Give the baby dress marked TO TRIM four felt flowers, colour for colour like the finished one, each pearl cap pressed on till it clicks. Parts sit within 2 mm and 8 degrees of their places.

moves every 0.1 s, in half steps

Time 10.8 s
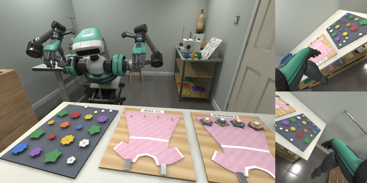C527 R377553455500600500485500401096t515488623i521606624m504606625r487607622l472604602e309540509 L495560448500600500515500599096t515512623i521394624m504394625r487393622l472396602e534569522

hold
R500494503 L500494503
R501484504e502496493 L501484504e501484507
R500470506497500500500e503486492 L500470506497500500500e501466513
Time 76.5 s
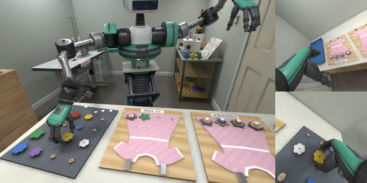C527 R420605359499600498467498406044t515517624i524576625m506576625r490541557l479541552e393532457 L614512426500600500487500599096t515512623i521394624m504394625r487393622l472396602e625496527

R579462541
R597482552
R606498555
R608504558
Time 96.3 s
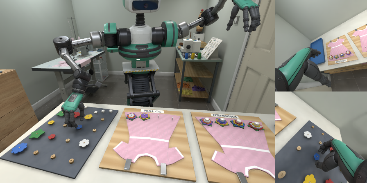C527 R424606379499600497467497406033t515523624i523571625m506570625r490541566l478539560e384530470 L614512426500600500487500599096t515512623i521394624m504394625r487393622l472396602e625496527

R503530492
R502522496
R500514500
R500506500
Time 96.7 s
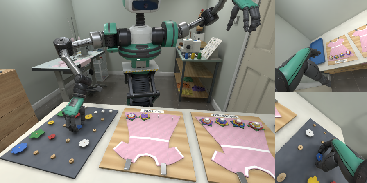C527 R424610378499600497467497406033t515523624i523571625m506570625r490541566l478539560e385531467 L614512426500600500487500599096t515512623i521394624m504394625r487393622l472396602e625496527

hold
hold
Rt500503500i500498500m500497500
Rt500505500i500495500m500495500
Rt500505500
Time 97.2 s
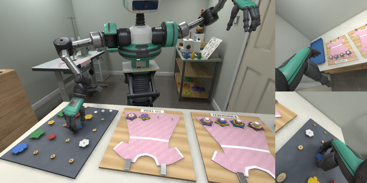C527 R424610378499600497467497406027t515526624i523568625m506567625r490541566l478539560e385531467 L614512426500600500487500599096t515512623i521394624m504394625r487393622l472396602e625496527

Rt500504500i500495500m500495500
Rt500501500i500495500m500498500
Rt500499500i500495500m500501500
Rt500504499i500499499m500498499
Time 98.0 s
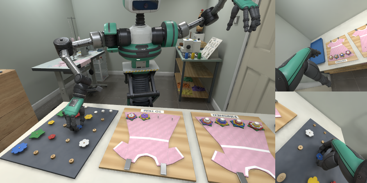C527 R424610378499600497467496406022t515528624i524565625m506565626r490540564l479539558e385531467 L614512426500600500487500599096t515512623i521394624m504394625r487393622l472396602e625496527

Rm500495498r500500497
Rt500507498l500500498
Rt500508498r500500497l500500498
R499490501l500500498
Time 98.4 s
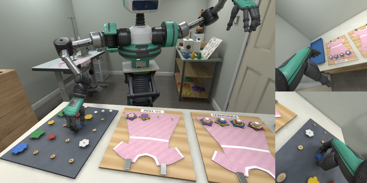C527 R424610378499600497467497406022t515528624i524565625m506565625r490540560l479539555e385531467 L614512426500600500487500599096t515512623i521394624m504394625r487393622l472396602e625496527

R499472501
R515454505t501509498r500501497l500501498
R543448511
R572458518l500501498
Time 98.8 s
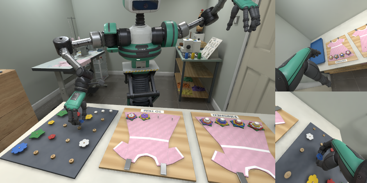C527 R429601380499600496467496406022t515528624i524565625m506565625r490541557l479540552e385530468 L614512426500600500487500599096t515512623i521394624m504394625r487393622l472396602e625496527

R594478525t501510498i499496499r499501499l500501499
R605498528t501511497i499495499m500494498l500501499
R608504528r500501499l500501499e540506446
R607504526r500502499
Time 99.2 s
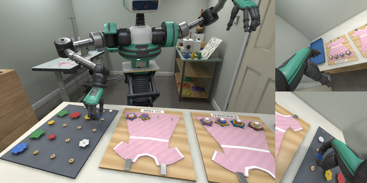C527 R448600384499600497467496406022t515528624i523565625m507565625r490542556l478541551e390531460 L614512426500600500487500599096t515512623i521394624m504394625r487393622l472396602e625496527

R607502526
R608502528
R608502528t500509498i500497499m499495498
R608502528t500507498
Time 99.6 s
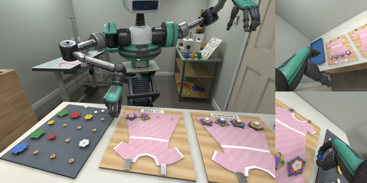C527 R472601390499600496467496406022t515528624i523564625m506565625r490543556l478542551e402533448 L614512426500600500487500599096t515512623i521394624m504394625r487393622l472396602e625496527

R607502526t500509498
R605502528t500507498
R605502528
R591502524t500507499m500496499
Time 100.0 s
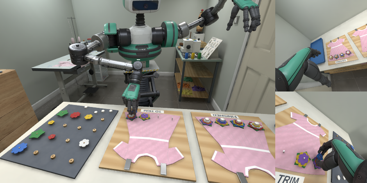C527 R494601395499600496467496406022t515528624i524564625m506565625r490543556l478542551e418537439 L614512426500600500487500599096t515512623i521394624m504394625r487393622l472396602e625496527

R570502519
R543502511
R518500505
hold
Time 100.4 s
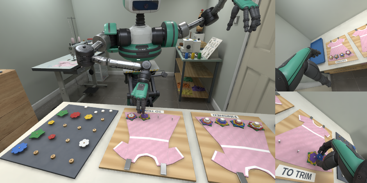C527 R502601397499600496467496406022t515528624i524564625m506565625r490543556l478542551e427538436 L615512426500600500487500599096t515512623i521394624m504394625r487393622l472396602e625496527

hold
hold
hold
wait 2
R507506499
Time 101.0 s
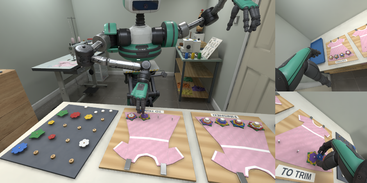C527 R501601397499600496467496406022t515528624i524564625m506565625r490543556l478542551e427538436 L614512426500600500487500599096t515512623i521394624m504394625r487393622l472396602e625496527

R516514499
R518518499
R518518499
R509514497
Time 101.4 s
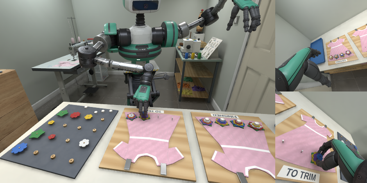C527 R504605397499600496467496406022t515528624i524564625m506565625r490543556l478542551e431540435 L615512426500600500487500599096t515512623i521394624m504394625r487393622l472396602e625496527

R501510499
R494506497
R494506497
R497506500
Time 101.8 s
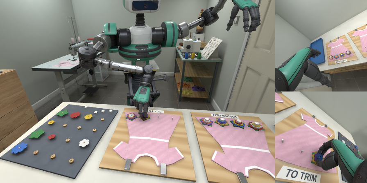C527 R504606396499600496467496406022t515528624i524564625m506565625r490543556l478542551e431541435 L614512426500600500487500599096t515512623i521394624m504394625r487393622l472396602e625496527

R500506500
hold
hold
Rt500509498
hold
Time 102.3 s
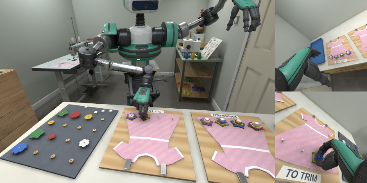C527 R504607396499600496467496406022t515528624i524564625m506565625r490543556l478542551e431541435 L614512426500600500487500599096t515512623i521394624m504394625r487393622l472396602e625496527

hold
Rt500504499i500499500m500498499
Rt501500500i500499500m500499500
Rt500499500i500501500m500501500
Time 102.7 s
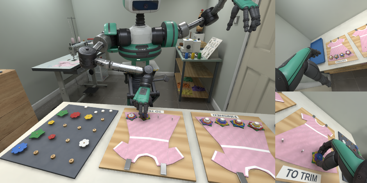C527 R504607396499600496467496406023t515527624i524565625m506565625r490543556l478542551e431541435 L614512426500600500487500599096t515512623i521394624m504394625r487393622l472396602e625496527

Rt500498500i500502500m500502500
Rt500498500i500503500m500503500
Rt500497500i500503500m500503500
Rt500495500i500504500m500504500r500498504l500499503
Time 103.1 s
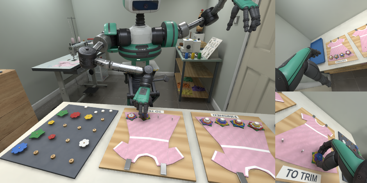C527 R504607396499600496467496406028t515525624i524567625m506568625r490543556l478542551e431541435 L614512426500600500487500599096t515512623i521394624m504394625r487393622l472396602e625496527

Rt500495500r500499503
Rr500498507l501498506
Rt500499500i500501500r500500504l500499504
Rt500501500i500501500r500500504l500500503
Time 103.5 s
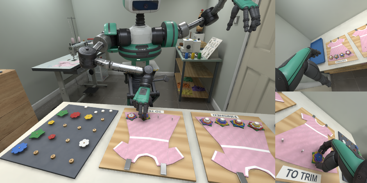C527 R504607396499600496467496406035t515521624i524570625m506571625r490541562l478540556e431541435 L614512426500600500487500599096t515512623i521394624m504394625r487393622l472396602e625496527

Rr500500502l500500502
Rr500500502
hold
Rr500500502l501500501
R499496501r500499501l501500501
R499480501r500499501
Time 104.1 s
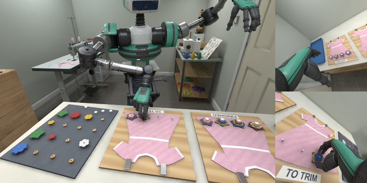C527 R504607396499600496467496406034t515522624i524571625m506571625r490541565l479540559e431541435 L614512426500600500487500599096t515512623i521394624m504394625r487393622l472396602e625496527

R490464501t500498500i500503500m500503500r500499501
R460458504t500492500i500508500m500509500l500500501
R423466509t500487500i500514500m500514500
R398482511t500487500i500513500m500513500
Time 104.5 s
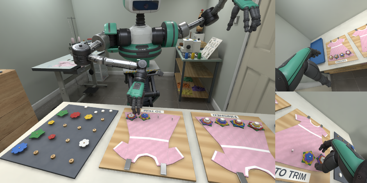C527 R497600397499600496467496406048t515516624i524579625m506579625r490540566l479539560e423537437 L615512426500600500487500599096t515512623i521394624m504394625r487393622l472396602e625496527

R391494512
R388500512
R389500510
R388500512
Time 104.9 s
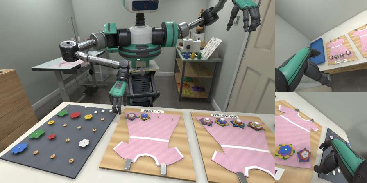C527 R472599400499600496467496406065t515507624i524587625m506587625r490540566l479539560e402534448 L614512426500600500487500599096t515512623i521394624m504394625r487393622l472396602e625496527

R389500513
R388498512503500500500
R389500510
R389500510
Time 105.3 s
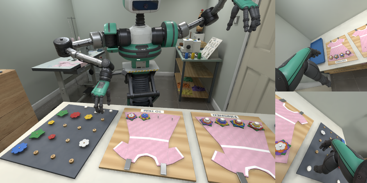C527 R449599402499600498467497406065t515507624i524587625m506587625r490540566l479539560e386531465 L614512426500600500487500599096t515512623i521394624m504394625r487393622l472396602e625496527

R391500512
R389498513
R388498512
R388500512
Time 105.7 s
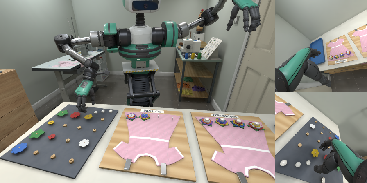C527 R429599405499600498467498406065t515507624i524587625m506587625r490540566l479539560e377528485 L614512426500600500487500599096t515512623i521394624m504394625r487393622l472396602e625496527

R389500510
R389500510
R389500510e493492572
R391506512e498496565
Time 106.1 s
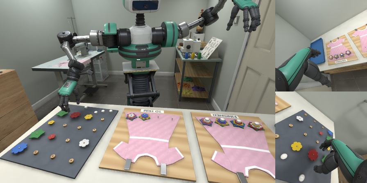C527 R404599408499600498467498406065t515507624i524587625m506587625r490540566l479539560e375524502 L614512426500600500487500599096t515512623i521394624m504394625r487393622l472396602e625496527

R398512511e500496552
R419520510
R446522507
R474516502
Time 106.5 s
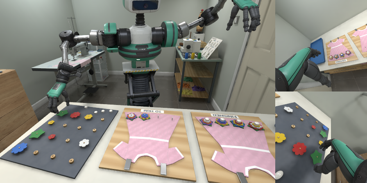C527 R389603410499600498467498406065t515507624i524587625m506587625r490540566l479539560e375523509 L614512426500600500487500599096t515512623i521394624m504394625r487393622l472396602e625496527

hold
hold
hold
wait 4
R502514496
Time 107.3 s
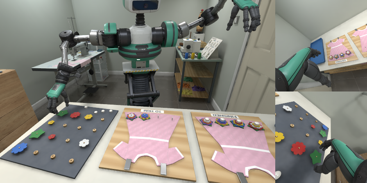C527 R389604410499600498467498406065t515507624i524587625m506587625r490540566l479539560e375523509 L614512426500600500487500599096t515512623i521394624m504394625r487393622l472396602e625496527

R503528492
R502532493
R500526497
R500514500
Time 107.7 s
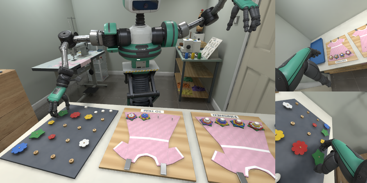C527 R389609408499600498467498406065t515507624i524587625m506587625r490540566l479539560e374524506 L614512426500600500487500599096t515512623i521394624m504394625r487393622l472396602e625496527

R500506500
hold
hold
Rt500504500i500497500m500497500
Rt500506500i500495500m500495500
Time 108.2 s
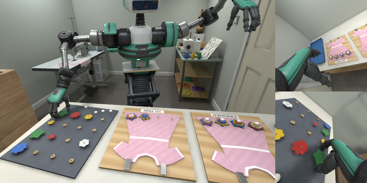C527 R389610408499600498467498406064t515508624i524587625m506586625r490540566l479539560e374524505 L614512426500600500487500599096t515512623i521394624m504394625r487393622l472396602e625496527

Ri500495500
Rt500505500i500495500m500495500
Rt500499500i500495500m500495500
Ri500495500m501500500
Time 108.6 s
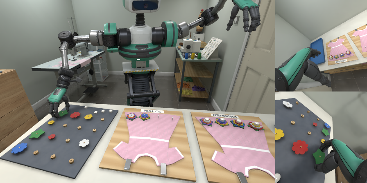C527 R389610408499600498467498406054t515512625i524581625m506581626r490540566l479539560e374524505 L614512426500600500487500599096t515512623i521394624m504394625r487393622l472396602e625496527

Rt500503500i500499500m500499500
Rt501510499i499499500m500498499r500500498l500500498
Rt501515499i499498500m500495499r500500497
Rt501512499i499496500l501500497
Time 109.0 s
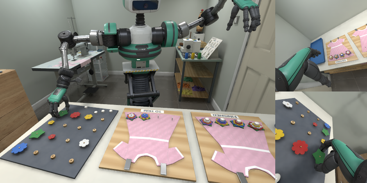C527 R389610408499600498467498406053t515513624i524581625m506581625r490540565l478540558e374524505 L614512426500600500487500599096t515512623i521394624m504394625r487393622l472396602e625496527

Rt501512499i500493499m500493499r500500497
Rt500511499r500500497l501501498
Rl501500498
Rt500512499r500500497l500500498
